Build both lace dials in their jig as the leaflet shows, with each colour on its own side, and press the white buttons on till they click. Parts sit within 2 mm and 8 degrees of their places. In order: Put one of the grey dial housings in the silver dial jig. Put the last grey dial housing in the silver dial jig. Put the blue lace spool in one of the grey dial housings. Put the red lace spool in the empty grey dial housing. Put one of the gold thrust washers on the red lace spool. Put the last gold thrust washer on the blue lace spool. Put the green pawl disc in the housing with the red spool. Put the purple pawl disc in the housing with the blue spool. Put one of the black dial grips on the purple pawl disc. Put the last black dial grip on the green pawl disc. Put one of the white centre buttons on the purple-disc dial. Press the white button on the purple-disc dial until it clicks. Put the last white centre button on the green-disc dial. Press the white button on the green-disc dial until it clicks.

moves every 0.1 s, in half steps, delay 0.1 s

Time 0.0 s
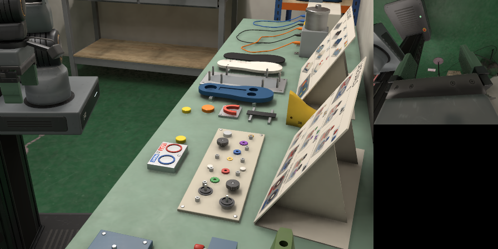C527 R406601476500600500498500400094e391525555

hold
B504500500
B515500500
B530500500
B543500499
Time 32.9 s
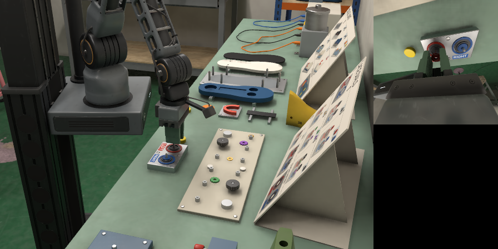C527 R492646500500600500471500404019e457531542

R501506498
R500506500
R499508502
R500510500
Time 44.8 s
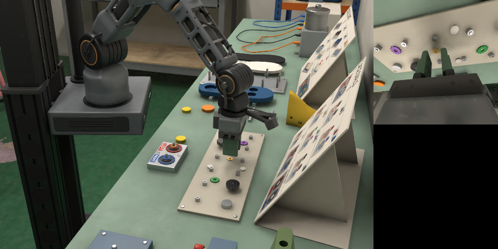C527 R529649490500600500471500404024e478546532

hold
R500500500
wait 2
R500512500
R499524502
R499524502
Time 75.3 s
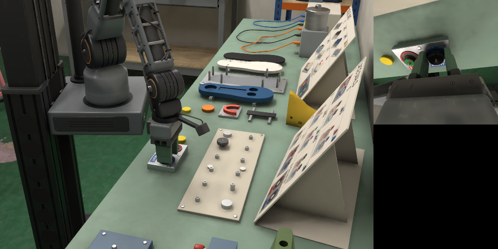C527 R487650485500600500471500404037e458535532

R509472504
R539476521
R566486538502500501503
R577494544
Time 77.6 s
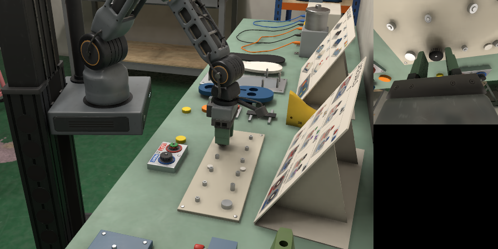C527 R525650507499600500471500404040e476540540

R500508500
hold
hold
R500498500500500500482
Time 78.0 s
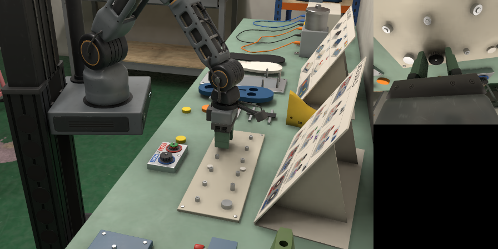C527 R525652507499600500471500404040e477541539

hold
R501500498
hold
hold
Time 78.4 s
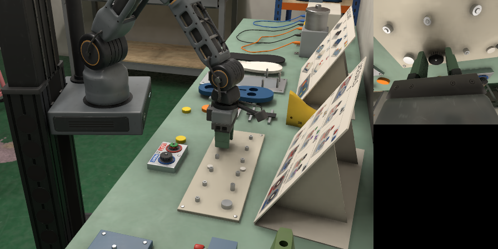C527 R525652507500600500471500404040e477541539

hold
hold
hold
R499484502
R493470500
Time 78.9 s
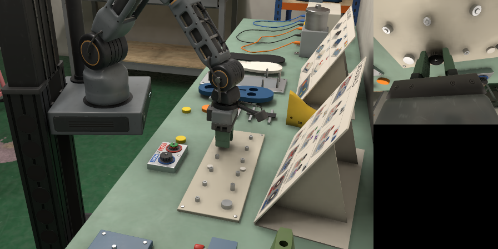C527 R525652507499600500471500404031e477541539

R463472493
R432482485
R415488480
R413492481
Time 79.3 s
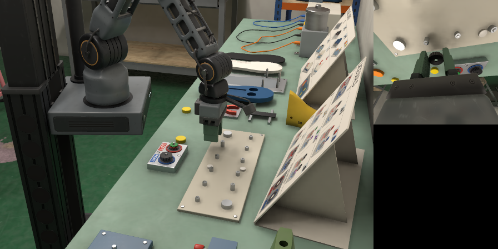C527 R515646505500600500471500404031e470536541

R414494482
R419498483
R435502487
R455502490
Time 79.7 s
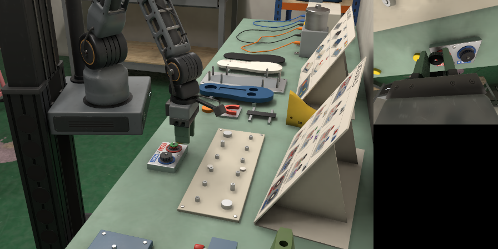C527 R497645501500600501471501404031e460532542

R476502495
R490502497
hold
hold
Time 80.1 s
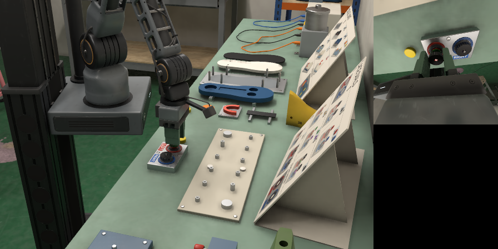C527 R492646500500600500471500404031e457531542

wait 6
R500502500
R500504500
R500504500
R500506500498500499500
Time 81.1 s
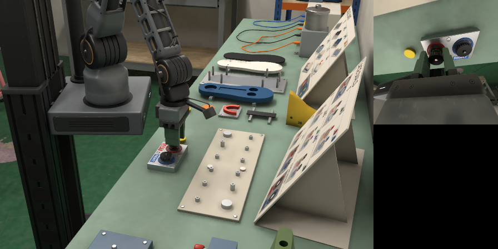C527 R492646500500600500471500404031e457531541

R500510500
R500512500
R500512500
R500510500
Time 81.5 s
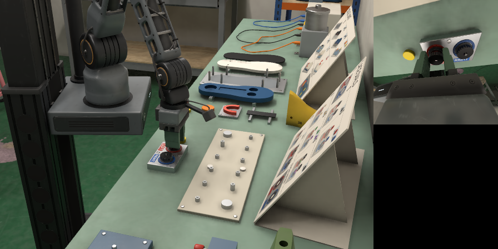C527 R492649500500600500471500404031e458532540

R500510500
hold
R500502500
hold
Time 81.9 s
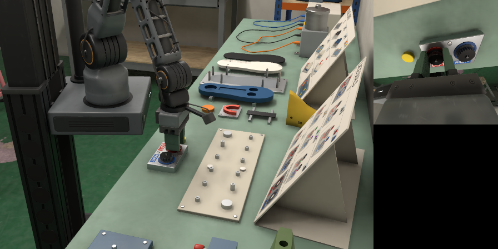C527 R492650500500600500471500404031e459532539

hold
hold
R500500500500500500510
R500500500500500500506
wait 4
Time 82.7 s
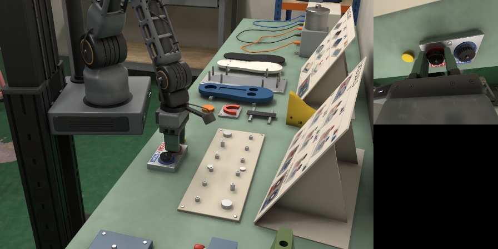C527 R492650500500600500471500404037e459532539

R500496500
R500482500
R512474494500498500500
R549478476500490500500
R583490461500480500486
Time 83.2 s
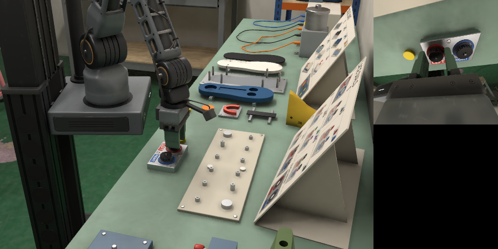C527 R492648500500600500472500404037e458532541

R595498455500478500500
R595500455500478500500
R595504455500478500500
R593508454501478498500
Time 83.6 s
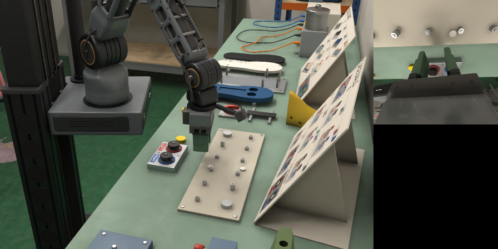C527 R512646490500600500487500401036e468538534

R593512454501478498500
R587512459498480499500
R563512471498486499500
R537508483498492499500
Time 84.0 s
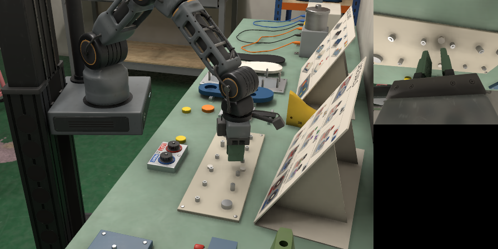C527 R533648480499600500504500400023e480551527

R517504490498494499500
R508502496
hold
hold
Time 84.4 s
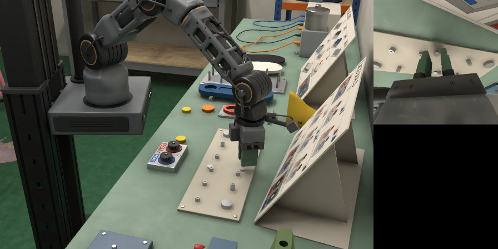C527 R538649478500600500509500400023e484555525

hold
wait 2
R500510500
R500520500
R501524498
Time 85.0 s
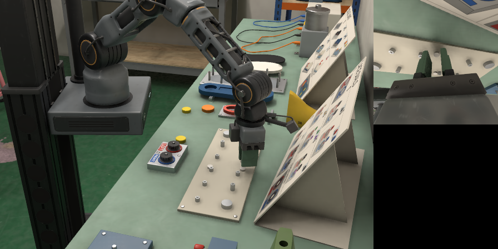C527 R538650478500600500509500400023e484555525

R501520498
R500514500
R500508500
hold
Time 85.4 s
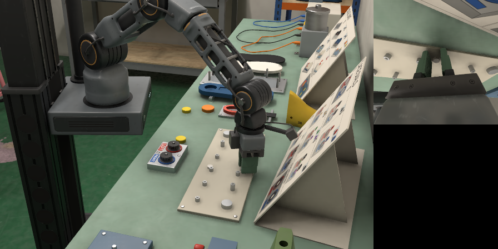C527 R538655477500600500509500400023e485558524

hold
R500500500500500500485
hold
hold
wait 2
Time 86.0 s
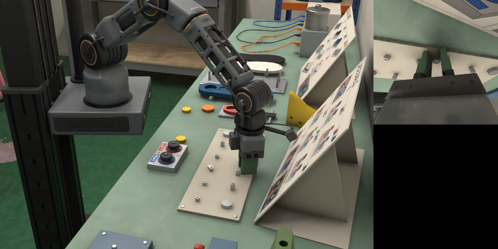C527 R538655477500600500509500400019e485558524

hold
hold
hold
R500486500
R493474503501502498500
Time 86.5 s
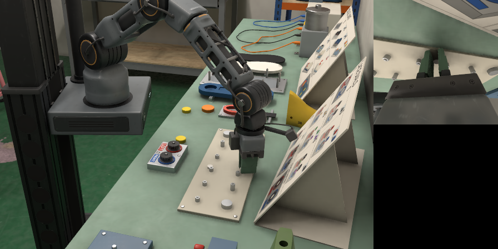C527 R538655477500600500509500400014e485558524

R458472507501510498500
R420476511502518501500
R403478514502522501500
R401484514500522500500
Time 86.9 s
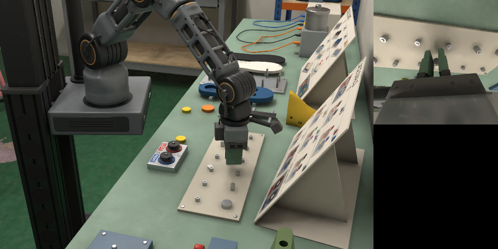C527 R526649479501600500499500400014e479550526

R401488514499522502500
R401490514500522503500
R401494514502522501500
R403498514500522500500
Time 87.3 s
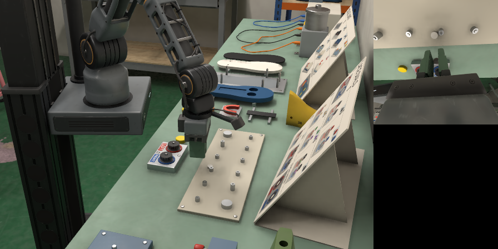C527 R504646482501600500482500402014e467539530

R427500511499516502500
R455500507500510503500
R476502502502506501500
R487502501
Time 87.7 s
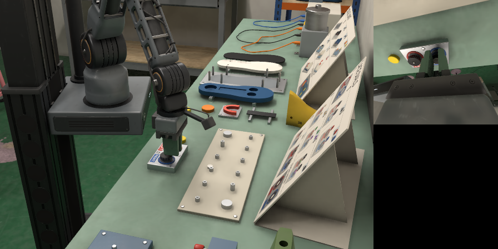C527 R491646485500600500472500404014e458535533

hold
hold
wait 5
R500502500
R500504500
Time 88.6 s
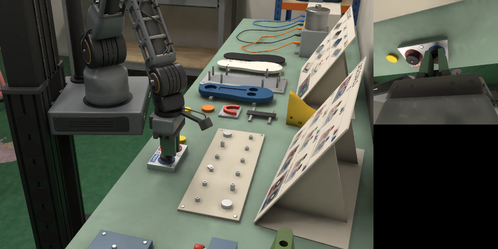C527 R489646485500600500471500404014e458534533

R500506500
R500506500
R500506500
R500506500
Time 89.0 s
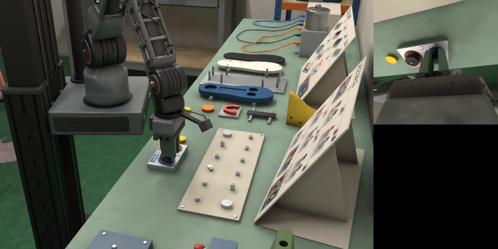C527 R489647485500600500471500404014e458535533

R500504500
hold
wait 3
R500502500500500500510
R500502500500500500506
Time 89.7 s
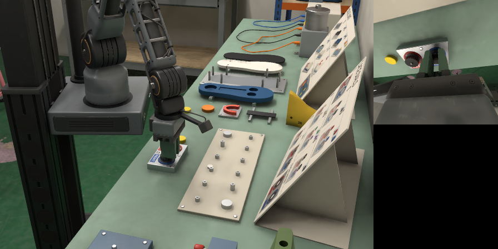C527 R489648485500600500471500404014e458535532

hold
hold
R496496502
R490486503
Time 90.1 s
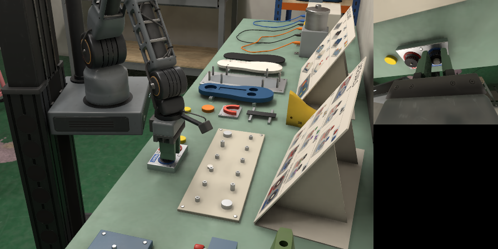C527 R489648485500600500471500404021e458535532

R490484503500500500480
R494492501
hold
R500500500
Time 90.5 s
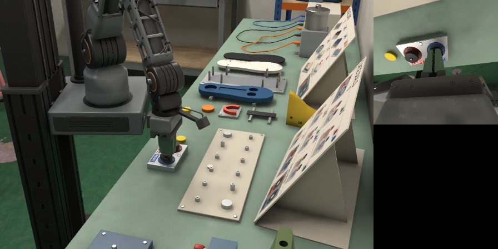C527 R488646485500600500471500404002e457534534

R500504500
R500512500
R500516500
R500518500
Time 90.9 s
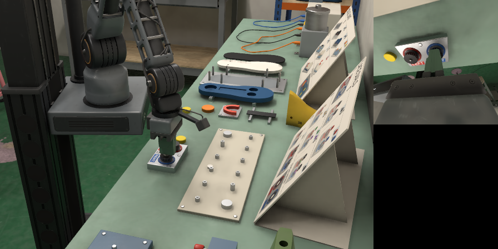C527 R488647485500600500471500404000e457534533

R500522500
R500524500
R500526500
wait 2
R500504500
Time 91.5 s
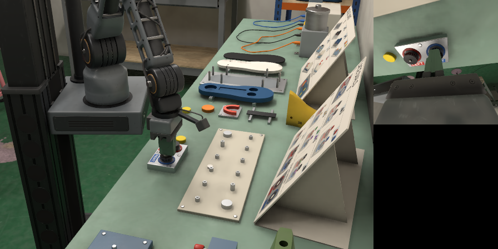C527 R488647485500600500471500404000e457534533

R504486501500506500500
R523482499500530500500
R544488497500554500523
R556500494500564500500
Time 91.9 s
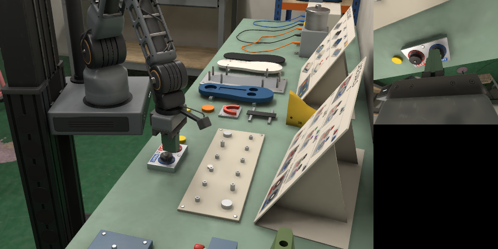C527 R491645485500600500456500410000e457534534

R556504494500568500500
R554506494500568500500
R554508494501568498500
R555508496501568498500
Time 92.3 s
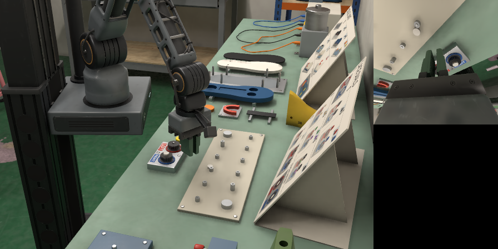C527 R503646484500600500417500444013e464537532

R552510496500564500500
R540510497498548499500
R524506498498530499500
R511502498500516500500
